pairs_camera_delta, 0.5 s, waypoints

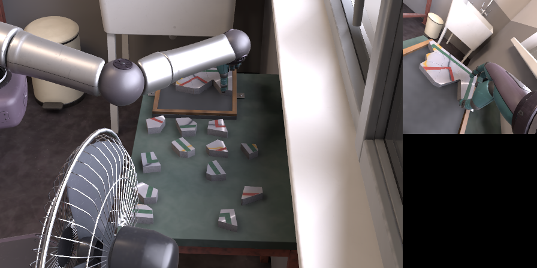R 59 -157 1872, -2 69 72, -5 -72 69, 45, tips 15 6 124, 15 88 126, 6 43 74, -10 41 66, -22 39 60. Base. Camera 1052, 1 -80 -60

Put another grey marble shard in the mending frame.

position x=-1 y=-14 z=-28 rotation rx=-0.5 ry=+10.8 rz=+8.2 thumb thumb_x=+0 thumb_y=+1 thumb_z=+0 index index_x=+0 index_y=+0 index_z=+0 middle middle_x=+0 middle_y=+0 middle_z=+0 ring ring_x=+0 ring_y=+0 ring_z=+0 little little_x=+0 little_y=+0 little_z=-1 | base forward=+0 left=+0 turn_left=+0.0
